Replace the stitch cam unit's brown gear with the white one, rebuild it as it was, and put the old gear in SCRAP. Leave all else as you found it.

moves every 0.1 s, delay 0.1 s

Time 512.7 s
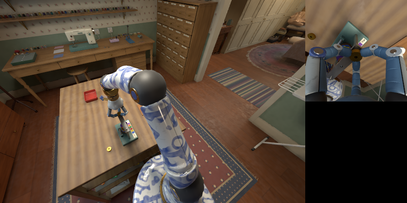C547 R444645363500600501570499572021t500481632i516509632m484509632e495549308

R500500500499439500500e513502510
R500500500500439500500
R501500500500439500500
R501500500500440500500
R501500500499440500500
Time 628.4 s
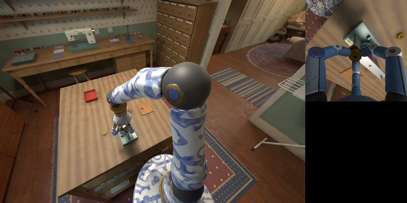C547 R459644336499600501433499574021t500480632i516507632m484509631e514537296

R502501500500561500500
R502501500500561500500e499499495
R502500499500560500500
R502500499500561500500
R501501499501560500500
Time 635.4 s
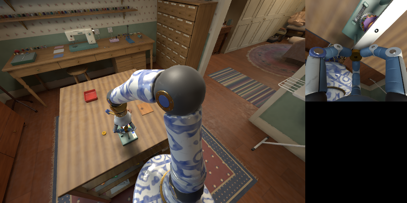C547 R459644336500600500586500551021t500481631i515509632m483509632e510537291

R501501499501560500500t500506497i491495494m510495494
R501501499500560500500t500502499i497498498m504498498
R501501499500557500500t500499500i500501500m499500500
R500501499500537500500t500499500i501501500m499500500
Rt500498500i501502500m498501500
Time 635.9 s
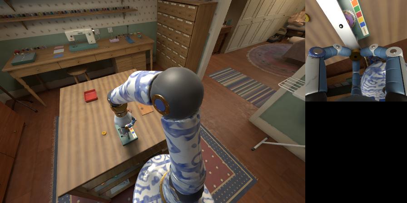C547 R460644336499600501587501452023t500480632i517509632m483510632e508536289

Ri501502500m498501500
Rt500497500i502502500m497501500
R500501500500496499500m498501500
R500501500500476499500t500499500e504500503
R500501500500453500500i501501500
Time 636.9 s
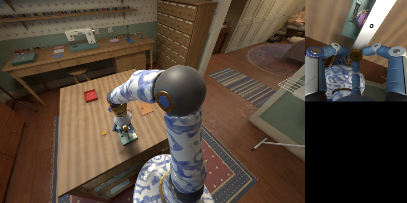C547 R460644335500600500585500552031t500476632i520512632m480512632e510537291

R500502500500440501500
R500502500499439500500
R501501500500439500500
R500501501500440500500e507500505
R500501500500439500500
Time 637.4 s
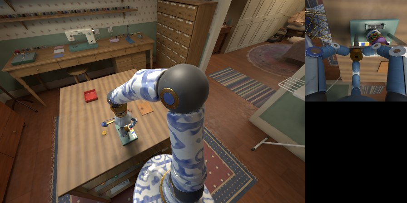C547 R460644335500600501492499600032t500476632i520512632m479512632e512537293

R500501500499440500500
R500501500499439500500
R500501500500439500500
R500501500500440500500
R500501500500439500500e509502508
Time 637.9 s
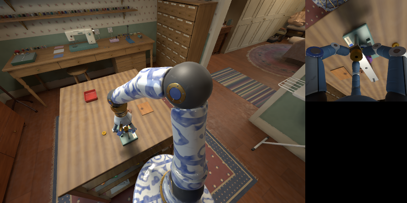C547 R460645335499600501407499537032t500476632i520512632m479512632e515537296

R500501500500440500500
R500501500500440500500
R500501500500439499500
R500501500500439499500
R500502500500439500500e513506515
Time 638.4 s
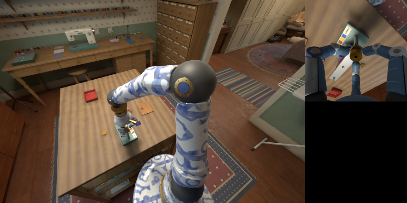C547 R460644336500600501433500426032t500476632i520512632m479512632e520539303

R500502500499440500500
R500501501500440500500t500503500i498499500m502499500
R500501500500439500500t500505500i496498500m504498500
R500501500500444500500
R500501500500465500500t500504500i496498500m504498500
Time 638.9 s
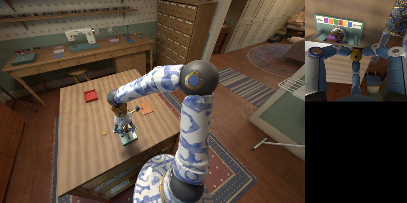C547 R460645336500600500533501406025t500480632i518510632m482510632e528545313

R500501500500487500500t500498500i496498500m500501500
Rt500500499i497498498m503499498
Rt500504497i493496495m508496495
R500502500500504500500t500504498i494497496m507496496
R500501500500524500500t500504498
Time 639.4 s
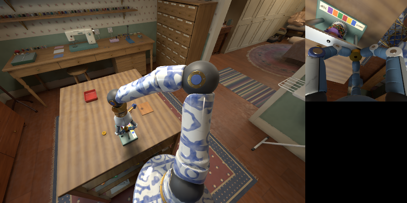C547 R460645336500600501542501409022t500480631i516509632m483510632e529545313

R500501500500547500500t500504498i493496496m507496496
R499501500500559500500t500505498i492496495m508495495
R500501500500561500500t500506497i491495494m509494494
R500501500500560500500t500507496i489494493m510493493
R500501500500560500500t500508496i488494492m512492492
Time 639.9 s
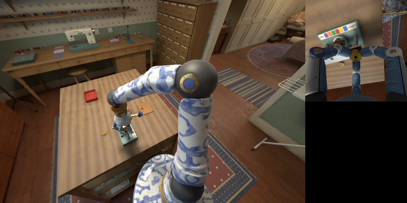C547 R460645335500600500458500409022t500481631i516509632m484510632e523541306

R500501500500561500500
R500501500500561500500
R500501500501560500500
R501501500501561500500
R501501500500560500500
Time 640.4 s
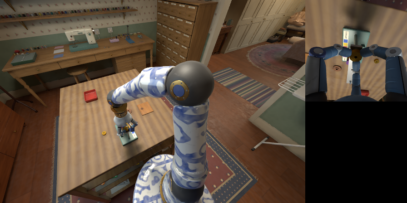C547 R459645335499600501400499507021t500481631i515509632m483510632e516538297

R501501500500560500500
R501501500500560500500
R501501500500561500500
R501501500500561500500
R501501500500561500500e499499495
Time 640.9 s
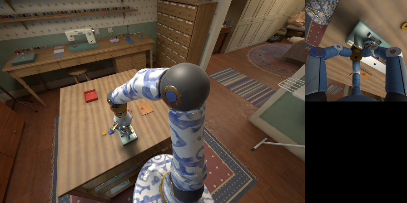C547 R459645336500600501452499587021t500481631i516509632m484510632e513537295

R501501500500560500500
R501501500500560500500
R501501499501561500500
R501501499501561500500
R501501499500560500500
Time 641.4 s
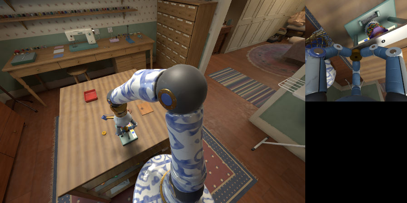C547 R459645336500600501565500576021t500481632i516509632m484510632e511537292

R501501499500560500500
R501501499500561500500
R501501499500561500500t500506497i491496495m509494494
R501501499500560500500t500502499i497498498m503498498
R500501499500556499500t500499500i501500500m500501500
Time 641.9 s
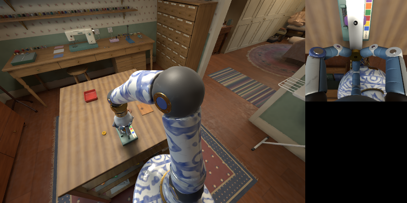C547 R460645336499600500599501487021t500481632i516509632m484510632e509536290

R500501499500536499500t500499500i501501500m499501500
Rt500498500i501501500m498501500
Rt500498500i501502500m497500500
R500502500500500500500t500497500m497501500
Rm498501500
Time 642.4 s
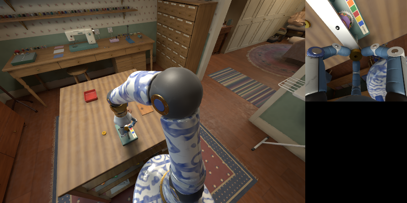C547 R460645336500600500585500447027t500478632i518510632m481511632e508536290

R500501500500496500500t500499500i502501500
R500501500500475500500
R500501500500453500500
R500501500500442500500
R501501500500440500500m499500500
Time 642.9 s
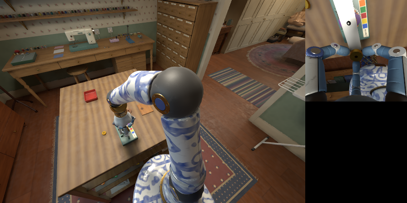C547 R459645336500600500599500489031t500476632i520512632m480512632e508537290

R501501500500439500500e507500504
R500501500499439500500
R500501500499439500500
R500501500500440500500
R500501500500440500500
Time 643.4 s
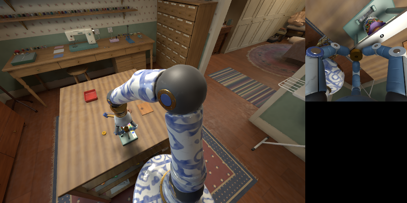C547 R460645335500600501554499584031t500476632i520512633m479512632e511537292

R500501500499440500500
R500501500499439500500
R500501500500439500500
R500501500500439500500
R500501500499440500500e508501507
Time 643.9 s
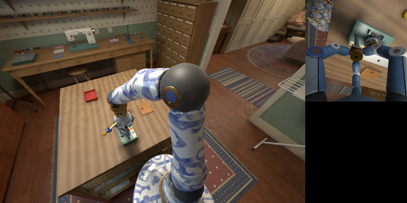C547 R460645336500600501440499580031t500476632i520512633m479512632e514537295

R500501500499440500500
R500502500500439500500
R500501500500440500500
R500501500500440500500
R501501500500439500500
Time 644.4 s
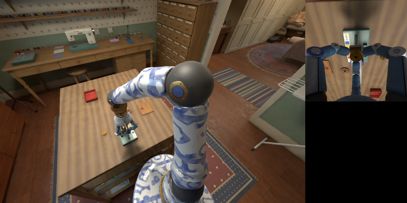C547 R459645336499600501401499483031t500476632i520512633m479512632e517538299

R501502500500440500500e511504512
R500501500500440499500
R500501501500439500500
R500501500500440500500
R500501500500440500500t500503500i498499500m502499500
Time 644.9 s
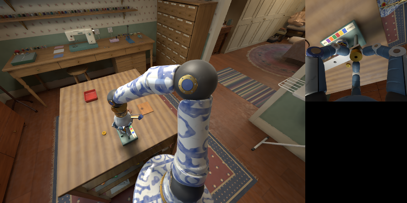C547 R460645336499600500470500405031t500476632i520512633m479512632e523541306

R500502500500440499500t500505500i496498500m504498500
R500502500500444499500e515513521
R500501500500464500500t500501500i496498500m504498500
Rt500498500i496497500m504498500
R500501500500498500500t500500499i498498499m502499499
